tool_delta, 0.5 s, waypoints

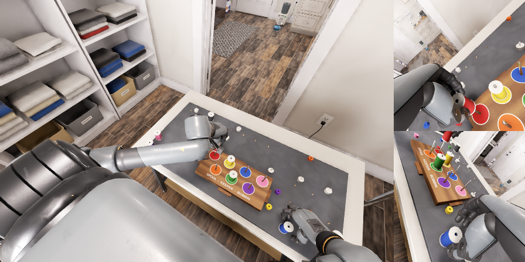R 317 648 86, 0 100 0, -7 0 100, 44, tips 17 17 123, 26 77 125, 6 77 124, -13 40 67. L 85 588 381, 1 100 0, -66 1 -75, 25, tips 17 -26 124, 25 -66 124, 6 -67 124, -14 -42 56. Camera 723, 0 80 61, 100 0 0

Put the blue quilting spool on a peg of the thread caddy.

R501500518500500500489t500509500i500495500m500495500r500501498 L500500509500500500485t500489497i499506498m500506498r500500500
